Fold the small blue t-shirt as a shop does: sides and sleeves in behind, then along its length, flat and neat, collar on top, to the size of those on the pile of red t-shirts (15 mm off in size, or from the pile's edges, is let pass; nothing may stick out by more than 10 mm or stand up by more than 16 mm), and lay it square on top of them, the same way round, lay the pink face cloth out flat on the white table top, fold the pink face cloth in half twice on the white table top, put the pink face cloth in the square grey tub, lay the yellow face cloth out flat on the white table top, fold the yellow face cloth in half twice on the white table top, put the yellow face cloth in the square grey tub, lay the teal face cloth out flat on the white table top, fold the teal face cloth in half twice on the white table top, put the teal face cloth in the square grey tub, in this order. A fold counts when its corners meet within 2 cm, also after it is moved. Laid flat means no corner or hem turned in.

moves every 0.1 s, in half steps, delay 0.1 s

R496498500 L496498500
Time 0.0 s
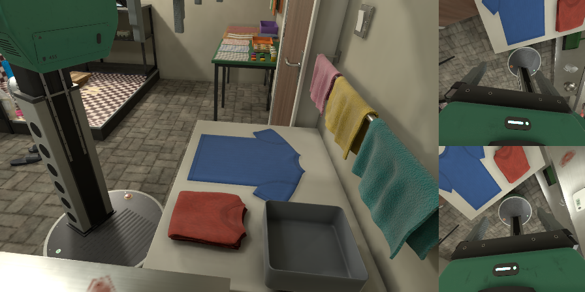C534 R471529393501600500449500414110e412496324 L493522474499600501448500414110e472452564

B501500505
B505499516
B510498532
B514498547
B517498559
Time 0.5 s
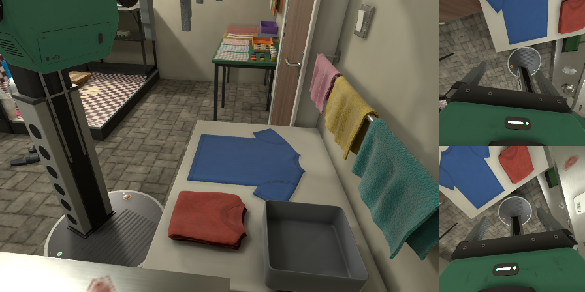C534 R477529398501600500454500411110e420496324 L494521481499600501454500411110e469452568

B520498568
B521497572
R496498500 B521497571
B520498567
B518498559
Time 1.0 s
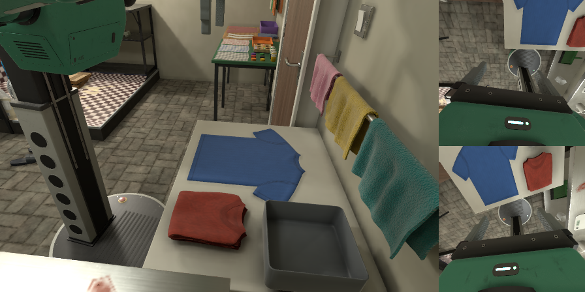C534 R498530418500600500475500403110e461496335 L495522503499600500475500403110e450452583

B514498547
B509499532
B504500515
hold
hold
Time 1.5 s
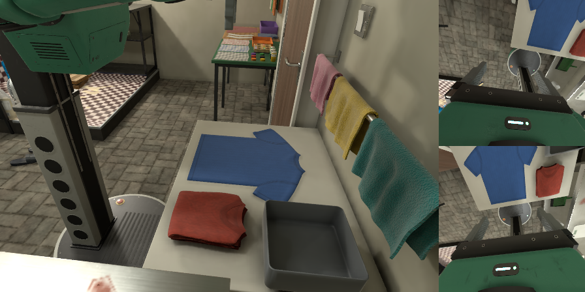C534 R508530434500600500490500400110e484496347 L493522518499600500489500401110e436452590

hold
hold
hold
hold
hold
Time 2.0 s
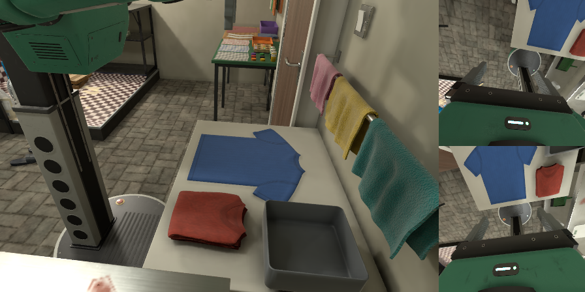C534 R508530434500600500490500401110e484496346 L493522517499600500489500401110e436452590

hold
R496500498 L496500498
R498510498e500514500 L498510498e506510498
R498524498e500528500 L498524498e506524496
R498540498e500542500 L498538498e506538496
